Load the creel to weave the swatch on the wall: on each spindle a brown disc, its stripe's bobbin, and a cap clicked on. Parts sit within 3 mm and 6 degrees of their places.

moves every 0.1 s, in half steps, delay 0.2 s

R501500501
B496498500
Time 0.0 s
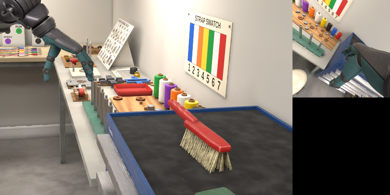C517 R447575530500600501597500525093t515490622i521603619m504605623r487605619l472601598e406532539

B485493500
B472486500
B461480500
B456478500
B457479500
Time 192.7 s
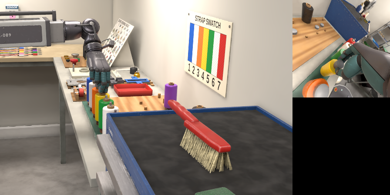C517 R461610630499600499542500409022t515527622i523565623m506563623r492529564l483531556e423561645

Ri500501500m500501500r500500499l500500501
Rt500497500i500503500m500503500l500500501
R501498499t500494500i500507500m500509500r500500503l501500504
R501482499t501491500i500510500m500512500l500500505
R501468501i500510500m500511500r499501509l500500506
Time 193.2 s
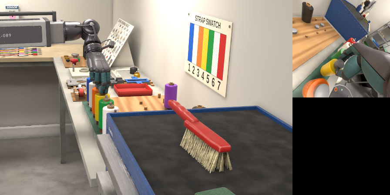C517 R461611630499600499542500409027t514524622i523568623m506566623r492529564l483531556e423562645

R500466506i500506500l500501509
R496472513501500499500r500501504l500500505
R488484525r500502504l500502505
R484496535501500499500r500501503l500501502
R487506530l500501502
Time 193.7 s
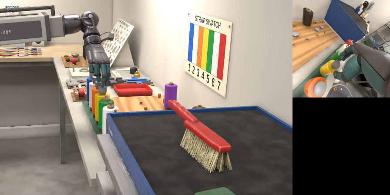C517 R460604632499600500542500409047t515516622i523578623m506578623r492530574l482531565e423556647

R493514518r500500502l500500502
R499518507l500500504
R501520501t500501500l500500503
R501524499m500501500
R501530501
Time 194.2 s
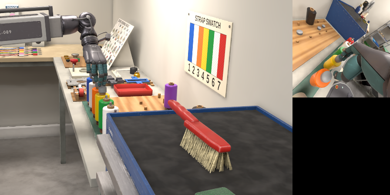C517 R457606637500600500542499409047t515516622i523578623m506578622r492531578l482532569e419557651

R501530501i500501500
Rm500502502
hold
hold
R501510499m500503503
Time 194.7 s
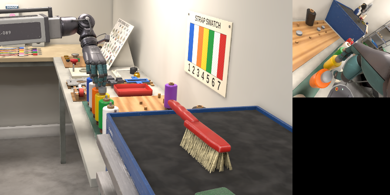C517 R457606638502600497542496409046t515517622i524578623m506578621r492531578l482532570e419559653

R504490499
R509470497
R517456497
R541468499m500499499
R565492501500498500500m500498499
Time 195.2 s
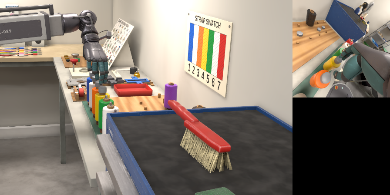C517 R459602638500600499542499409048t515517622i524579623m506581624r492531578l482532570e420556652

R583516499500496500500
R592532500
R595542500501496499500
R593546501
R591550501500496500500
